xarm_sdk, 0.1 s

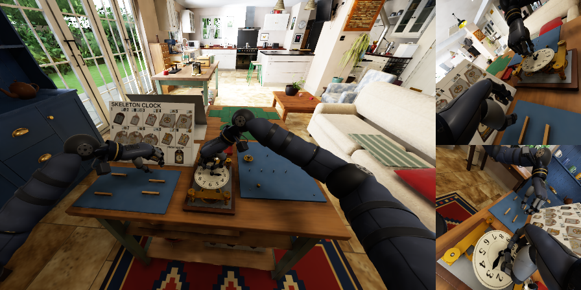R 526 54 108, 0 0 -100, -11 99 0, 3, tips 18 34 106, 18 58 108, 7 45 62, -10 43 56, -22 41 51. L 519 271 111, 18 -19 -97, -67 70 -26, 25, tips 15 -27 124, 24 -67 125, 6 -67 125, -10 -41 66, -22 -39 60. Base. Camera 137 6 513, 80 5 -60, 6 -100 0
right.set_servo_cartesian([525.5, 54.1, 108.0, -179.8, 0.0, -173.7])
right.set_gripper_position(25)
right.move_thumb(18.2, 33.7, 106.0)
right.move_index(18.3, 57.8, 108.1)
right.move_middle(6.8, 45.2, 62.4)
right.move_ring(-10.0, 43.2, 55.8)
right.move_little(-21.8, 41.5, 51.1)
left.set_servo_cartesian([519.0, 271.0, 111.5, -164.8, 0.0, -136.3])
left.set_gripper_position(225)
left.move_thumb(15.0, -26.6, 124.5)
left.move_index(23.6, -67.3, 125.3)
left.move_middle(5.9, -66.9, 125.4)
left.move_ring(-9.8, -40.6, 66.3)
left.move_little(-21.6, -38.9, 59.6)
base.move(0.0, 0.0, 0.0)

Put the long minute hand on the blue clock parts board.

right.set_servo_cartesian([525.5, 25.8, 113.0, -179.7, 0.0, -173.7])
right.set_gripper_position(0)
right.move_thumb(19.5, 49.0, 96.7)
right.move_index(22.3, 41.1, 96.7)
right.move_ring(-10.1, 43.5, 55.7)
right.move_little(-21.4, 41.5, 51.0)
left.set_servo_cartesian([519.0, 270.7, 111.5, -164.8, 0.0, -136.3])
left.set_gripper_position(228)
left.move_thumb(15.1, -26.4, 124.5)
left.move_index(22.9, -67.2, 125.5)
left.move_middle(5.9, -67.1, 125.5)
left.move_ring(-9.8, -40.6, 66.5)
left.move_little(-21.4, -38.9, 59.5)
